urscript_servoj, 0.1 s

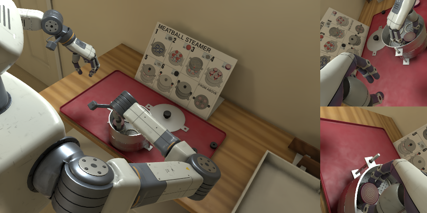R joints 59 27 -82 112 36 -67 46, 471 32 96, 0 0 -100, 77 64 0, 40, tips 15 17 125, 24 72 126, 6 71 125, -10 43 56, -22 42 51. L joints 89 69 -96 113 96 -48 -14, 501 235 206, 0 0 -100, -58 82 0, 25, tips 15 -27 125, 24 -67 126, 6 -67 125, -10 -40 66, -21 -39 59. Torso joints 799. Base. Camera -104 -451 952, 62 34 -71, 58 -80 12
servoj([1.0242, 0.4660, -1.4307, 1.9461, 0.6270, -1.1663, 0.8095]) # right
rq_move(150) # right
set_thumb([0.015, 0.017, 0.125]) # right
set_index([0.024, 0.072, 0.126]) # right
set_middle([0.006, 0.071, 0.125]) # right
set_ring([-0.010, 0.043, 0.056]) # right
set_little([-0.022, 0.042, 0.051]) # right
servoj([1.5561, 1.2054, -1.6711, 1.9710, 1.6706, -0.8378, -0.2521]) # left
rq_move(189) # left
set_thumb([0.015, -0.027, 0.125]) # left
set_index([0.024, -0.067, 0.126]) # left
set_middle([0.006, -0.067, 0.125]) # left
set_ring([-0.010, -0.040, 0.066]) # left
set_little([-0.021, -0.039, 0.059]) # left
set_torso([0.799])
set_base([0.000, 0.000, 0.0000])

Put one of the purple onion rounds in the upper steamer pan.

servoj([1.0011, 0.4654, -1.4405, 1.9279, 0.6002, -1.1415, 0.8080]) # right
rq_move(190) # right
set_thumb([0.017, 0.030, 0.123]) # right
set_index([0.023, 0.064, 0.124]) # right
set_middle([0.006, 0.066, 0.123]) # right
set_ring([-0.011, 0.042, 0.056]) # right
set_little([-0.021, 0.041, 0.052]) # right
rq_move(188) # left
set_thumb([0.015, -0.026, 0.125]) # left
set_index([0.024, -0.067, 0.125]) # left
set_base([0.000, 0.000, -0.0003])
